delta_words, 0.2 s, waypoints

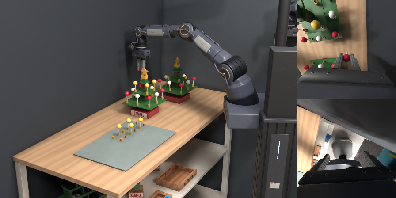R 769 602 2404, 0 100 0, 100 0 -8, 110. L -43 755 2510, 1 100 -7, -71 5 71, 23. Base. Camera 962, 0 35 94, 100 0 0

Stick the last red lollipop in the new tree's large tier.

R left 1 near 1 tipaway 0 L right 40 up 10 away 40 tipaway 0 close 2 B500500500
